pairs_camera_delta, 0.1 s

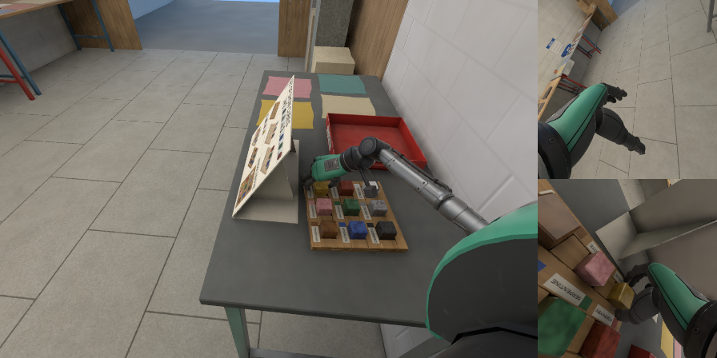R 159 19 783, 1 39 92, -100 1 1, 55, tips 15 12 124, 24 83 125, 6 82 126, -10 40 66, -22 39 59. L -581 95 237, -1 72 69, 42 63 -65, 96, tips 15 12 123, 21 -106 124, 4 -106 125, -13 -107 122, -28 -104 102. Base. Head -25 42. Camera 593, 1 -72 -69

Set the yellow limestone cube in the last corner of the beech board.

R: position x=+0 y=+1 z=+1 rotation rx=+0.0 ry=+0.1 rz=-0.2 grip=-1 thumb thumb_x=+0 thumb_y=-1 thumb_z=+0 index index_x=+0 index_y=-3 index_z=+0 middle middle_x=+0 middle_y=+0 middle_z=+0 ring ring_x=+0 ring_y=+0 ring_z=-1 little little_x=+0 little_y=+0 little_z=+0 | L: position x=+0 y=+0 z=+0 | base forward=+0 left=+0 turn_left=+0.0
